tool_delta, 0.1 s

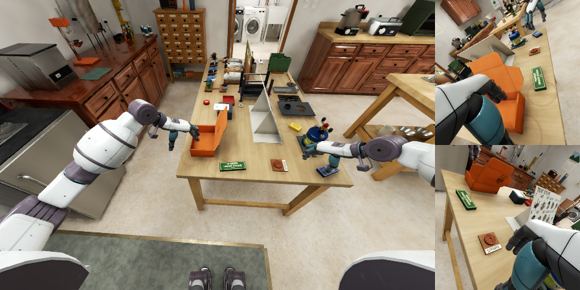R 474 593 383, 0 100 0, -55 0 83, 77, tips 21 10 153, 29 107 155, 6 108 154. L -168 558 484, 0 100 1, -87 0 -50, 119, tips 22 14 152, 29 -127 154, 6 -130 155. Base. Head 0 50. Camera 1534, 0 77 64, 100 0 0

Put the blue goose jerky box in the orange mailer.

R436477508500499513495t500506500i500498500m500500499 L500500500t500500500i500497499m499500500 B500500500
